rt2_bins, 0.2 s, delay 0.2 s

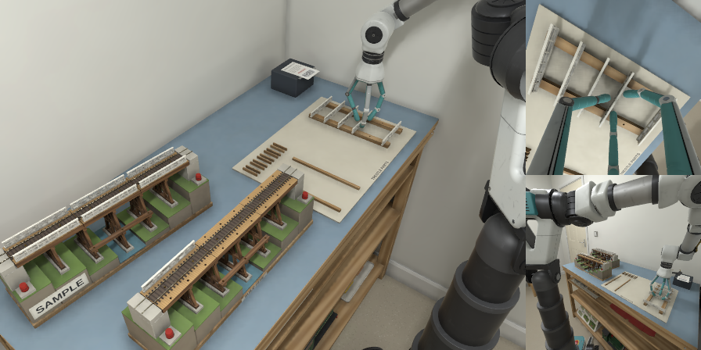R 81 -655 35, 0 0 -100, -74 67 0, 34, tips 0 -13 199, 25 14 199, -25 15 199. Base. Camera 500 480 817, -7 -75 -66, -100 9 0

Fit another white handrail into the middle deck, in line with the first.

0 128 128 128 128 128 128 231 128 132 127 124 126 128 132 126 128 128 128 128
